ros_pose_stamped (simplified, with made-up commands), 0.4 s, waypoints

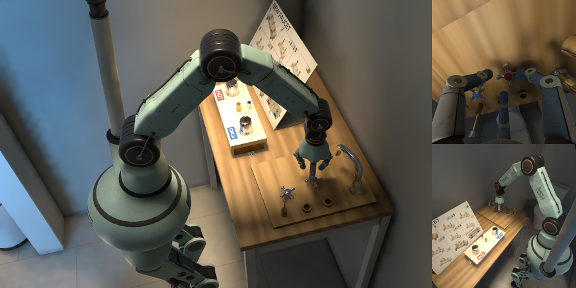R 474 -122 76, -1 0 -100, 57 -82 -1, 47, tips 0 -31 147, 28 16 146, -28 16 147. Base. Camera 14 -988 1323, 12 65 -75, 96 -28 -9
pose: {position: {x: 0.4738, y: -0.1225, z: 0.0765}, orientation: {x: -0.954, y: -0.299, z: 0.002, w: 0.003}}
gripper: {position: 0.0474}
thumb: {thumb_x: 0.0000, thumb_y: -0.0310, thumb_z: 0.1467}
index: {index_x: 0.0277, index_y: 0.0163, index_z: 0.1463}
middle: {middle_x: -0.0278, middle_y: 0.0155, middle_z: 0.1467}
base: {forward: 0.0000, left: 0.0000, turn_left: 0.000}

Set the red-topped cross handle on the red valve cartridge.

pose: {position: {x: 0.4739, y: -0.1226, z: 0.0720}, orientation: {x: -0.955, y: -0.295, z: 0.002, w: 0.003}}
gripper: {position: 0.0269}
thumb: {thumb_x: 0.0000, thumb_y: -0.0230, thumb_z: 0.1456}
index: {index_x: 0.0206, index_y: 0.0121, index_z: 0.1452}
middle: {middle_x: -0.0192, middle_y: 0.0115, middle_z: 0.1456}
base: {forward: -0.0001, left: 0.0000, turn_left: 0.000}
